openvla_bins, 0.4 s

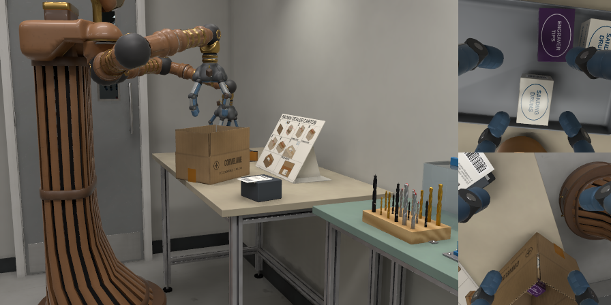R -71 -158 1853, 0 99 16, -71 -11 69, 132, tips 0 -76 179, 75 0 179, 0 76 179, -75 0 179. L -32 -106 2771, -11 89 44, 35 -38 86, 98, tips 0 59 179, 58 0 179, 0 -59 179, -58 0 179. Base. Camera 467, 0 -99 -16

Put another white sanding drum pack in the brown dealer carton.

128 128 128 128 128 128 173 128 128 128 128 128 128 128 128 128 128 128 128 128 139 138 129 138 135 128 128 128 128 128 128 128 128 128 128 128 128 128 128 128 128
